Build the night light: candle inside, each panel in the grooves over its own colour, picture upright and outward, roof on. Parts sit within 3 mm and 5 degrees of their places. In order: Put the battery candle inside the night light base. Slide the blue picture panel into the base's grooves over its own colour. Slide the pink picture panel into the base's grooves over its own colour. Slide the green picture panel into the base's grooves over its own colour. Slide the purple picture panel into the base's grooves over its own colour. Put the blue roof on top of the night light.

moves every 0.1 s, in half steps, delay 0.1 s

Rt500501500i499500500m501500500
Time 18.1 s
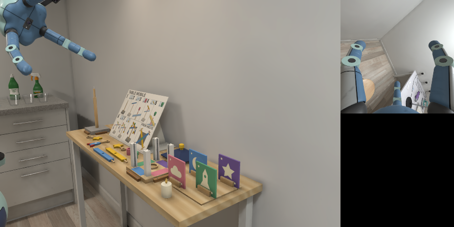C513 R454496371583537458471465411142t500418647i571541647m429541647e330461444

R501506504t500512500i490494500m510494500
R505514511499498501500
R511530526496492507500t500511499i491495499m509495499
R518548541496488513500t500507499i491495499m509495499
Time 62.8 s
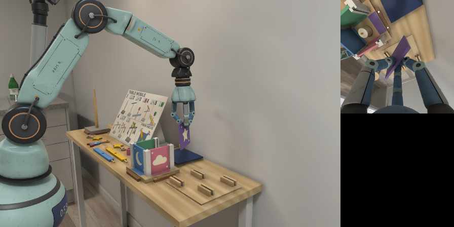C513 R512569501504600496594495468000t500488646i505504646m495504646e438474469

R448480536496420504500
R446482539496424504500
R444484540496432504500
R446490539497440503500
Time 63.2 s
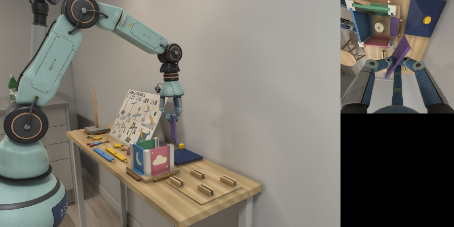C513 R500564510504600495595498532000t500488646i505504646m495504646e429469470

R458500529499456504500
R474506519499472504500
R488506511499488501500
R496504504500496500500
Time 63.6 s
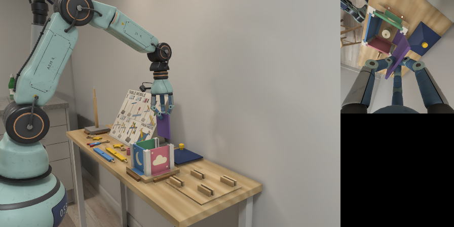C513 R492564516504600494582500557000t500488646i505504646m495504646e427468470

hold
hold
R501502499
R500506497499500501500
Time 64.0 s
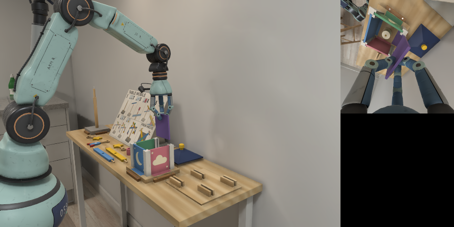C513 R491565516504600494581500558000t500488646i505504646m495504646e427468470

R500506497497500500500
R500506497497502500500
R500510497
R500514500
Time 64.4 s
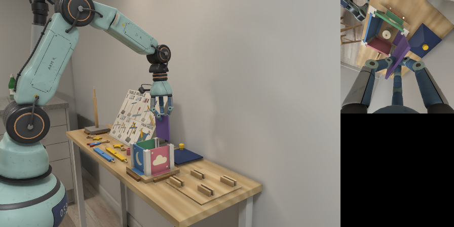C513 R491566516504600493581501558000t500488646i505504646m495504646e427468471

R499512501
R497508506
R499508501501500501500
R501514499503500503500
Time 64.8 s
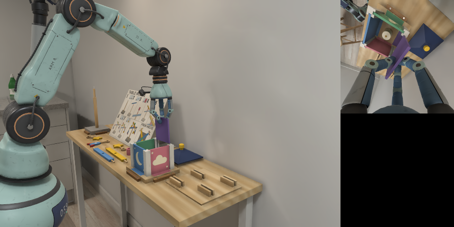C513 R491568516504600493582501558000t500488646i505504646m495504646e428469472

R504524493507500504500
R507534490508500506500
R506550492507500504500
R503566497
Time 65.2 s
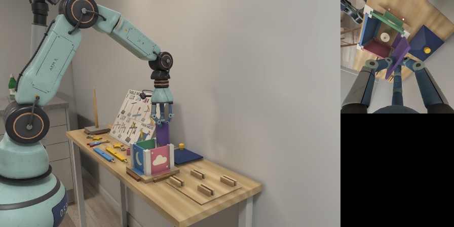C513 R492573515501600497582501558000t500488646i505504646m495504646e430470472

R500570500
R500566500
R500550500
R499534499
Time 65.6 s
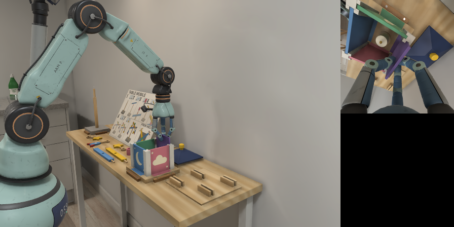C513 R492588515500600498582501558000t500489646i505504646m495504646e436474475

R499522499
R500512500
hold
hold
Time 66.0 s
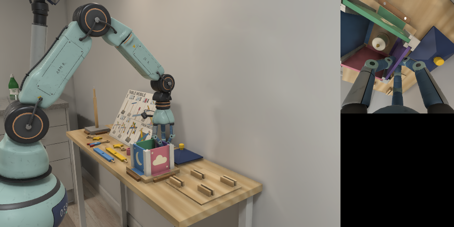C513 R492593514500600498582501558000t500489646i505504646m495504646e438476476

R500500500t500515492i483489487m517489487
Rt500499500i499500500m501500500
Rt500498500i502501500m498501500
R500500500t500496500i503502500m497502500
Rt500490500i510505500m490505500
R500498500t500478499i521511500m478511500
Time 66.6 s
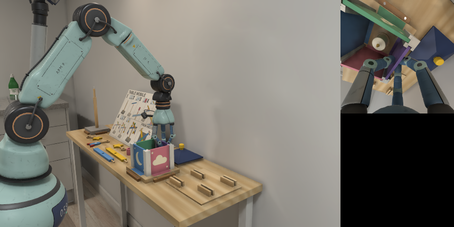C513 R492593514500600498582501558006t500486647i507506647m493506646e438476476

R500488500t500483500i521510500m479510500
R501476501500498500500t500491500i514507500m486507500
R501458504501492499500
R505448511503484497500
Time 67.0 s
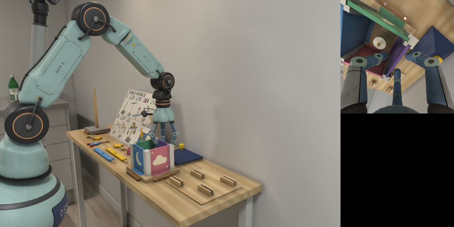C513 R492590515500600498581501559049t500467647i528516647m472516646e436474475

R522458534504464493500
R536482557506446489500
R538504566506436486500
R537518564506434483500
